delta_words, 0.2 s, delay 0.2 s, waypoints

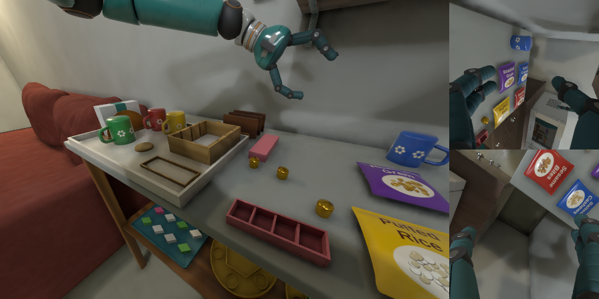R 425 -28 -48, 0 100 -1, -12 1 99, 126, tips 0 -75 146, 12 74 147, -12 74 147. L 200 12 383, 80 49 -34, 45 -87 -21, 75, tips 0 47 145, 12 -46 146, -12 -46 147. Base. Head 44 28. Camera 193, 0 47 88, 100 0 0

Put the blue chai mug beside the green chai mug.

R near 1t500500500i500500500m500500500 L right 60 up 30 near 10 tipnear 18 ccw 15 tipright 10 open 1t500501500i500500500m500499500 B500500500 E500500
